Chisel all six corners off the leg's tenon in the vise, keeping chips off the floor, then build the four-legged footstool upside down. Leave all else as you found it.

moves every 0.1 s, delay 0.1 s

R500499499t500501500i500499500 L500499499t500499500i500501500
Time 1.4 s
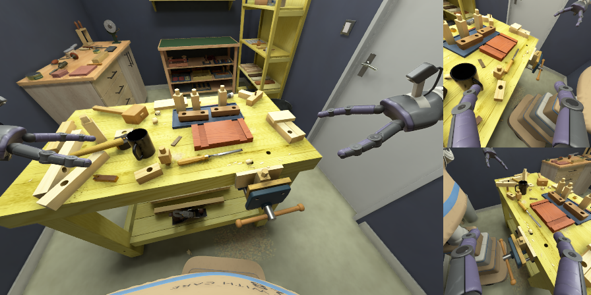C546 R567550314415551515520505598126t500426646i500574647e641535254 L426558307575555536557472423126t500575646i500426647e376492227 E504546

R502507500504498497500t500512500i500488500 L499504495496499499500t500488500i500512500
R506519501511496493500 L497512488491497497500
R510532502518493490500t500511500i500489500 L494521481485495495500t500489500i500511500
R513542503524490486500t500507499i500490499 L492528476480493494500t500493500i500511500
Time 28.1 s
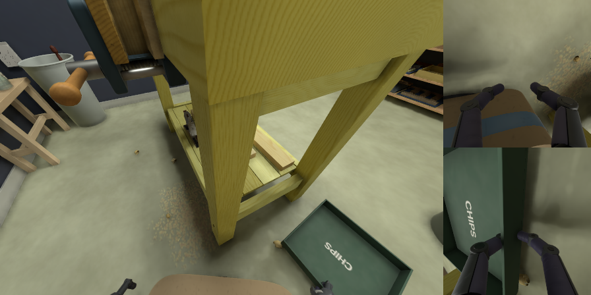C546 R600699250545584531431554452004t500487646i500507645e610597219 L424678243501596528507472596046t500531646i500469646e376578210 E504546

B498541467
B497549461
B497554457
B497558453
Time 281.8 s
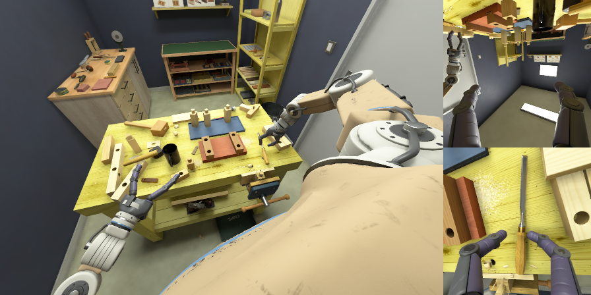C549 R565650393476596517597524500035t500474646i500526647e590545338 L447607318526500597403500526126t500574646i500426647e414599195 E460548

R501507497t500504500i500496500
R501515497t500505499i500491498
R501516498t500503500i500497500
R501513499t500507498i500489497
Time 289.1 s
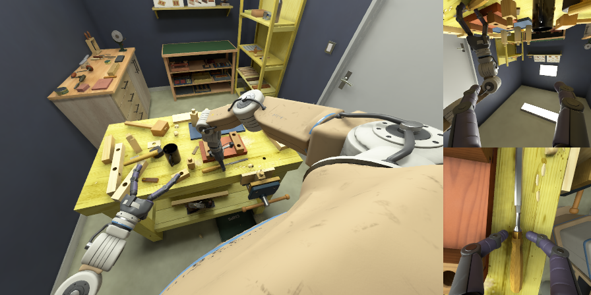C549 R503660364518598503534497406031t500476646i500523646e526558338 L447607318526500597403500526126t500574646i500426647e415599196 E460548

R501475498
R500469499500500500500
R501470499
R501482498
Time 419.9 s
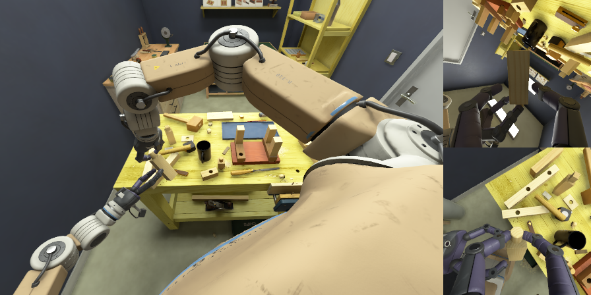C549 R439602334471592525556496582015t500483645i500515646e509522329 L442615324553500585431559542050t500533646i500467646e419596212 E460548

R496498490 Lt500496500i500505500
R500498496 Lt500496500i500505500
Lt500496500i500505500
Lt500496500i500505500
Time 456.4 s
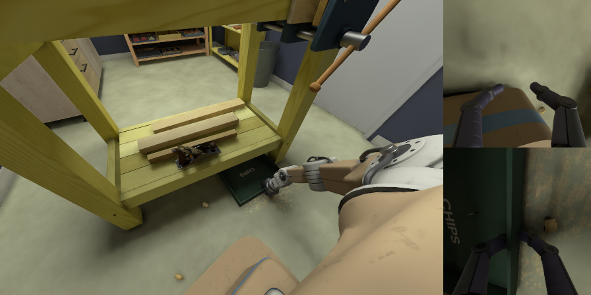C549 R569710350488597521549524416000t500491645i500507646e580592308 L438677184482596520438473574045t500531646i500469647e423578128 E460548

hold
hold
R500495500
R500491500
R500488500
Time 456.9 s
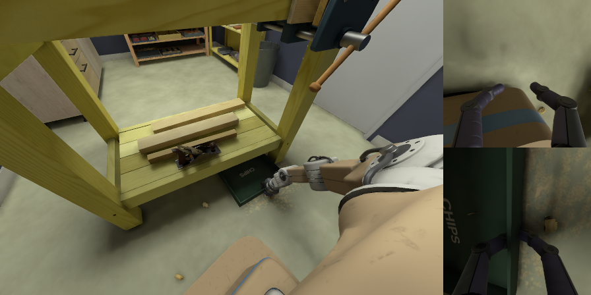C549 R569709350488597521549524416000t500491645i500507646e581592308 L438677184482596520438473574045t500531646i500469647e423578128 E460548

R500487500501500501500
R501488500504500503500
R501490499508500505500
R501492499510500505500
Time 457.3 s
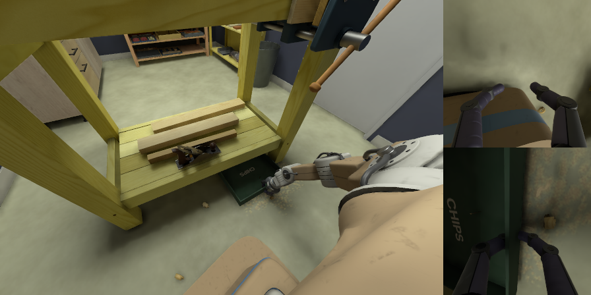C549 R569705350487596523548527416000t500490645i500507646e589588309 L438677183482596520438473574045t500531646i500469647e423578128 E460548

R500493498510500506500
R501494499511500506500
R501495499511500506500t500527484i500466478
R500494500512500507500
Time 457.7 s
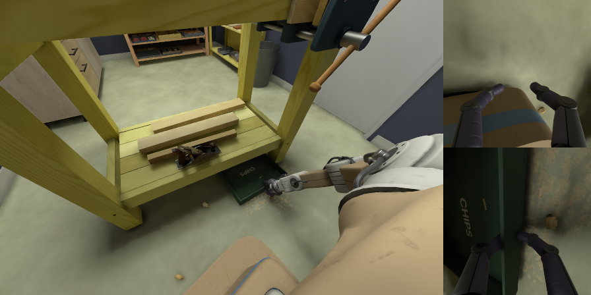C549 R569703350480592535546540421003t500489647i500508646e595588304 L438677183482596520438473574045t500531646i500469647e423578128 E460548

R500493500513500508500
R501493500512500507500
R501494499510500505500
R500495499507500504500
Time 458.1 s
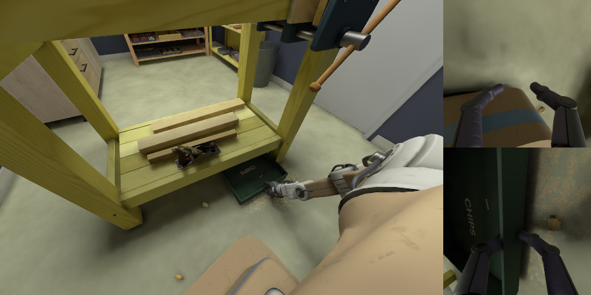C549 R569702350474586545543552426004t500489647i500509646e597590299 L438677183482596520438473574045t500531646i500469647e423578128 E460548

hold
hold
hold
R499493496503500502500
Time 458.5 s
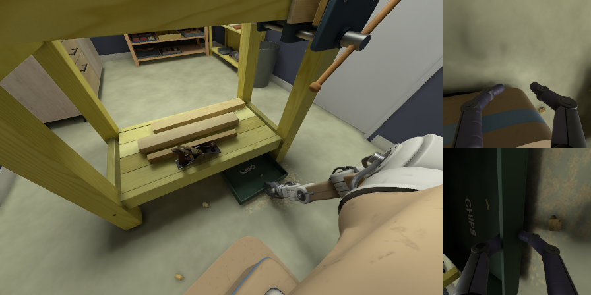C549 R569702350473584547542554427004t500489647i500509646e597590298 L438677183482596520438473574045t500531646i500469647e423578128 E460548

R498491490501500501500
R496490481501501500500
R494490475501503501500
R492492471502504502500t500528483i500464479
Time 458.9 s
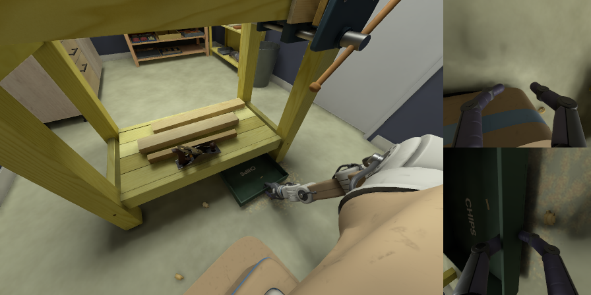C549 R569701345475586544543551425004t500489647i500509646e601588299 L438677183482596520438473574045t500531646i500469647e423578128 E460548

R490494471504504502500
R489496470505504503500
R489496470504505503500
R489496470504505502500
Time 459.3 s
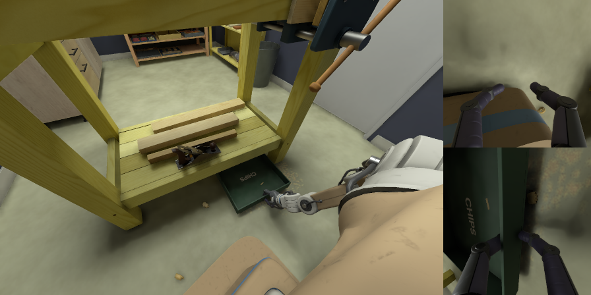C549 R565699333479587545539550422004t500489647i500510646e604587295 L438677183482596520438473574045t500531646i500469647e423578128 E460548

R489497471504505502500
R489497471504505503500
R489497470505505503500
R490496471505506502500
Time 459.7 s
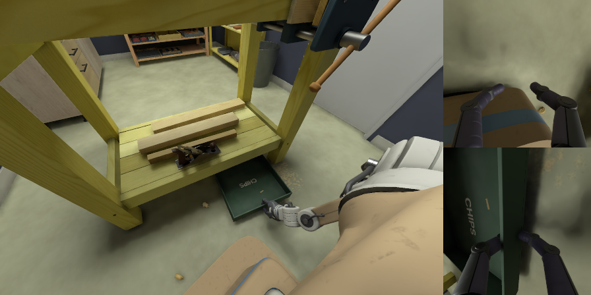C549 R561699320482587546533549419004t500489647i500510646e604590288 L438677184482596520438473574045t500531646i500469647e423578128 E460548

R491496472504507502500
R493497480504509502500
R496497488505512502500
R499497497505513502500t500528482i500465480
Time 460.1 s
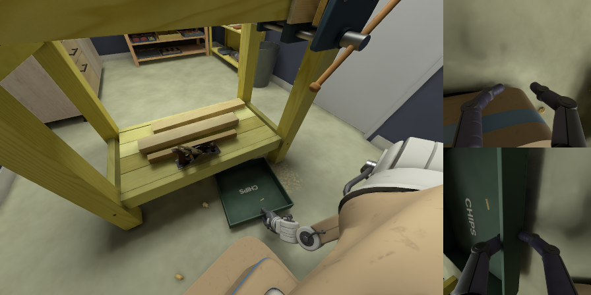C549 R557699309487587547524549416004t500489647i500510646e602594281 L438677184482596520438473574045t500531646i500469647e423578129 E460548

R501497501505513501500
R501497503505512501500
R501496503505512501500
R501496503505512501500
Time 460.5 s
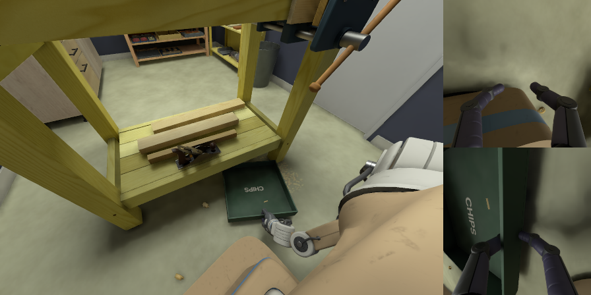C549 R557699309496587549508550414004t500489646i500510646e599597277 L438677184482596520438473574045t500531646i500469647e423578129 E460548

R502497503505512501500
R502497503505513501500
R501497503505513500500
R501497502505510500500
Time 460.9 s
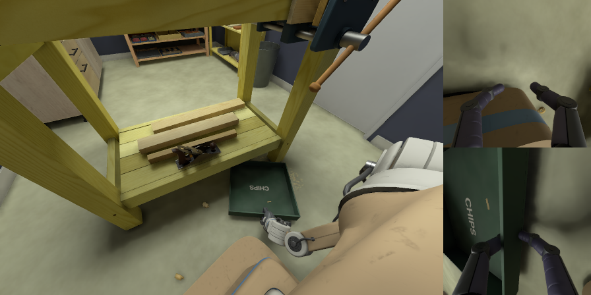C549 R558699310505587550492550414004t500489646i500510646e596598274 L438677184482596520438473574045t500531646i500469647e423578129 E460548

R501497502505507500500
R501497501506504500500
R500497501506501499500
R500497500506500499500
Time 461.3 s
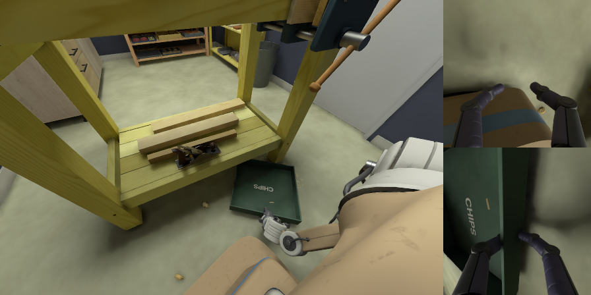C549 R558699311510586549482550416004t500489646i500510646e594600272 L438677184482596520438473574045t500531646i500469647e423578129 E460548

R500497500507500499500
hold
R500497501506500499500
R500497500t500529481
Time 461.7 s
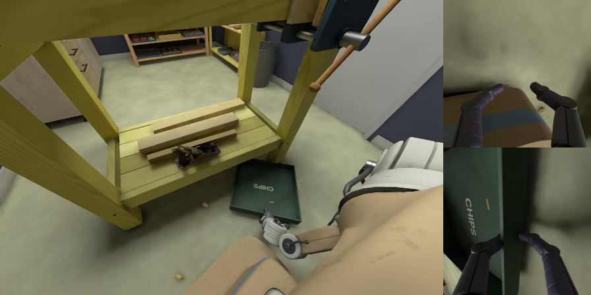C549 R558699311510585551482552417004t500489646i500510646e593600272 L438677184482596520438473574045t500531646i500469647e423578129 E460548

hold
R501497500505500499500 B499499499
B493494490
R501497500505500499500 B481486474
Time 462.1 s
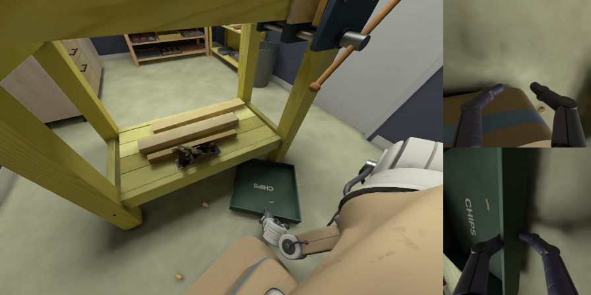C549 R558699311511585552482553417004t500489646i500510646e593600272 L438677184482596520438473574045t500531646i500469647e423578129 E460548

B468478457
B460473448
B460472447
Ri500465481 B466476454
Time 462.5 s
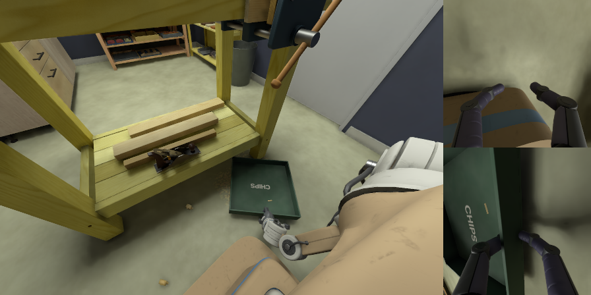C549 R559699311511585552483553417004t500489646i500510646e593600272 L438677184482596521438473574045t500531646i500469647e423577128 E460548

B476483467
R499497500505501500500 B488491484
B499490495
B504478497
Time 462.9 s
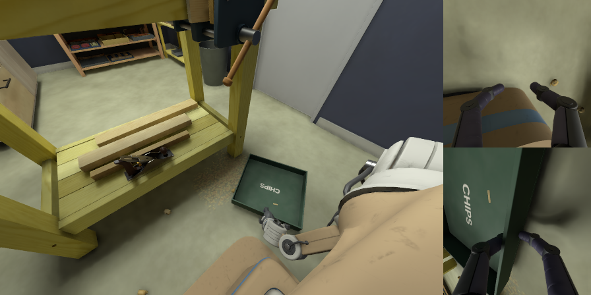C549 R558699311510585552482553417005t500489646i500510646e592601272 L438677184482596520438473574045t500531646i500469647e422578129 E460548

R501498501504499499500 B506463495
L501497500 B507451492
B508446491
B508443491
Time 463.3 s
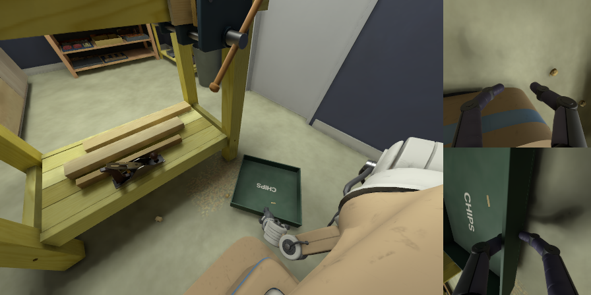C549 R558699311510585552481553418005t500489646i500511647e593600272 L438677184482596520438473574045t500531646i500469647e423578129 E460548

B507449492
B506458493
R500496499505501499500 B505470495
B503485497
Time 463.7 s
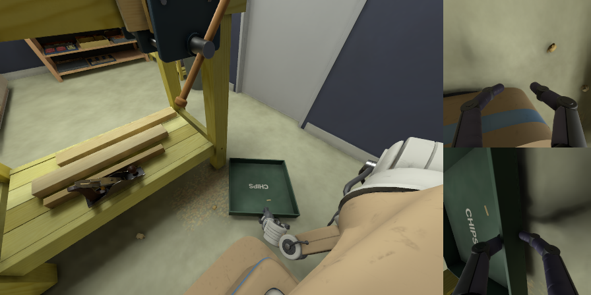C549 R558699311510585552483553417005t500489646i500511647e592600272 L438677183482596520438473574045t500531646i500469647e422578128 E460548

B501494500
B500495504
R501498500 B500490508
B500484511
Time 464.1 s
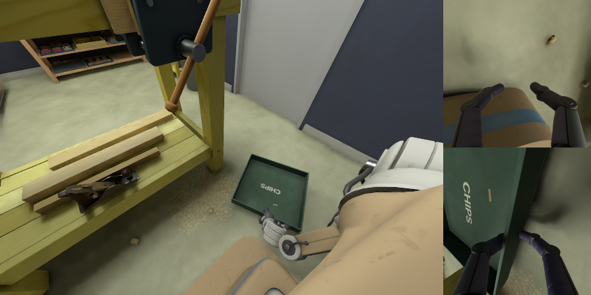C549 R558699311511584552481553418005t500489646i500511647e593601272 L438677184482596520438473574045t500531646i500469647e423578129 E460548

R501498501504499498500 B501479514
B501474517
R500497500504499498500 B501469520
R501497500 B502464523
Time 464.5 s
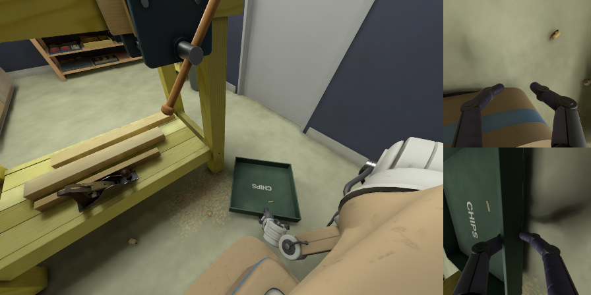C549 R558699311511585552482553417005t500490646i500511647e593601272 L438677184482596520438473574045t500531646i500469647e423578129 E460548

B502460526
B502457529
B503452532
R500497500505501500500 B503447535
